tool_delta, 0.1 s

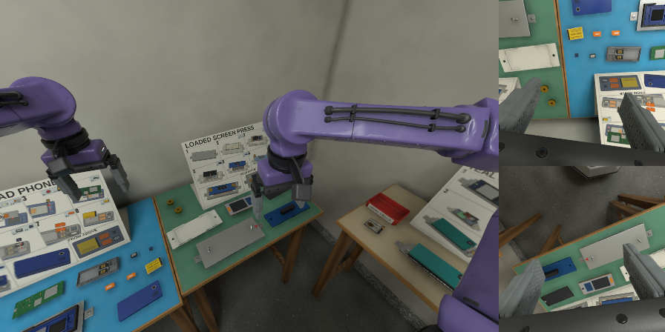R 66 338 289, 0 100 1, -95 0 -30, 94. L -359 331 334, 0 100 1, -95 0 -30, 94. Base. Camera 670, 0 61 79, 100 0 0

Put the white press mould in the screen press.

R494499502500501500500 L494499503500501500500 B536499476
